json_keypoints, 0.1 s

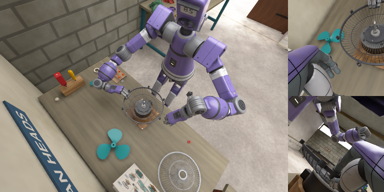R 421 -83 166, -28 68 -68, -36 58 73, 0, tips 16 41 123, 21 53 126, 3 51 124, -12 48 121. L 379 277 285, -22 14 -97, -80 54 26, 46, tips 15 -16 124, 24 -77 126, 6 -77 126, -10 -40 66. Base. Camera 745 309 1040, -41 -30 -86, -70 71 8
{"right": {"points": [454.9, -164.2, 247.4, 424.7, -88.3, 158.9, 417.5, -76.8, 173.5], "thumb": [15.9, 41.0, 122.9], "index": [21.2, 53.2, 125.6], "middle": [3.4, 50.7, 124.0], "ring": [-11.8, 47.9, 120.8]}, "left": {"points": [404.9, 260.6, 401.2, 352.4, 294.5, 293.6, 405.1, 259.2, 276.8], "thumb": [15.0, -16.2, 124.4], "index": [24.0, -76.7, 125.7], "middle": [6.0, -76.8, 125.7], "ring": [-10.2, -40.4, 66.0]}, "base": [0.0, 0.0, 0.000]}

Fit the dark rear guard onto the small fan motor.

{"right": {"points": [455.0, -164.2, 242.3, 424.7, -88.3, 153.9, 417.5, -76.8, 168.5], "thumb": [15.3, 74.2, 104.8], "index": [18.0, 23.4, 107.7], "middle": [4.5, 42.8, 119.8], "ring": [-10.8, 42.0, 118.0]}, "left": {"points": [404.9, 260.6, 401.1, 352.2, 294.6, 293.6, 405.3, 259.1, 276.7], "thumb": [14.6, -16.2, 124.4], "index": [23.9, -77.1, 125.7], "middle": [5.9, -77.2, 125.6], "ring": [-10.2, -40.4, 65.4]}}
